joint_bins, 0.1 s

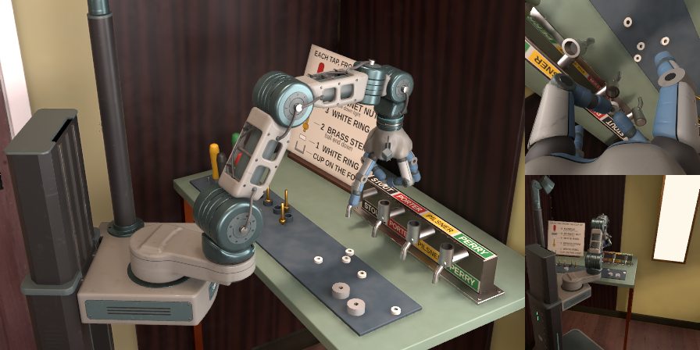R joints 19 -55 24 79 1 77 -92, 563 197 164, 0 0 -100, -61 79 0, 11, tips 0 -15 127, 97 0 156, 0 15 127, -98 0 155. Torso joints 559. Base. Camera 382 -1356 1011, -6 88 -46, 100 6 -2

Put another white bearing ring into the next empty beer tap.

129 127 130 132 128 122 129 0 128 128 128 128 128 128 128 128 128 128 128 128 128 128 128 128
